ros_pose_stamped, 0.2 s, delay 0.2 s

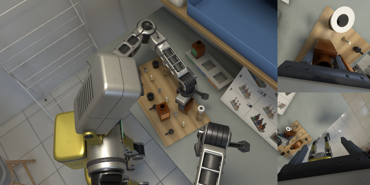R 379 -138 1209, 0 0 -100, 0 -100 0, 110. L 389 193 921, 0 0 -100, -72 -70 0, 53. Base. Camera 242 -325 2049, -6 48 -88, 98 -12 -13
right_pose: {position: {x: 0.3794, y: -0.1381, z: 1.2091}, orientation: {x: -1.000, y: 0.000, z: 0.000, w: 0.001}}
right_gripper: {position: 0.1100}
left_pose: {position: {x: 0.3894, y: 0.1926, z: 0.9206}, orientation: {x: -0.921, y: 0.389, z: -0.001, w: 0.002}}
left_gripper: {position: 0.0532}
base: {forward: 0.0000, left: 0.0000, turn_left: 0.000}

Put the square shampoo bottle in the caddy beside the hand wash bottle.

left_pose: {position: {x: 0.4008, y: 0.2006, z: 0.9362}, orientation: {x: -0.933, y: 0.360, z: -0.004, w: -0.001}}
left_gripper: {position: 0.0398}
